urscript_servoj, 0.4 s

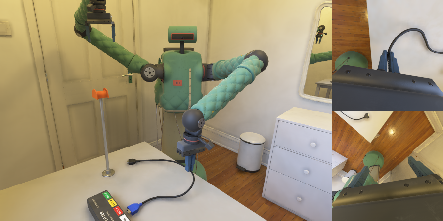R joints 13 123 18 112 -48 103 -151, 485 -490 570, 0 0 -100, 0 -100 0, 110. L joints 106 7 -123 74 115 -63 82, 891 -100 67, 3 -4 -100, 43 -90 4, 6. Torso joints 553. Camera 1591 -264 552, -94 9 -32, 9 100 0
servoj([0.2213, 2.1427, 0.3086, 1.9538, -0.8292, 1.7967, -2.6432]) # right
rq_move(0) # right
servoj([1.8471, 0.1267, -2.1510, 1.2963, 2.0125, -1.0992, 1.4336]) # left
rq_move(241) # left
set_torso([0.553])

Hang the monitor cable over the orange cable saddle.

servoj([0.2193, 2.1441, 0.3097, 1.9535, -0.8287, 1.7956, -2.6430]) # right
servoj([1.9276, 0.0802, -2.0791, 1.3201, 2.0525, -1.1018, 1.5329]) # left
rq_move(255) # left
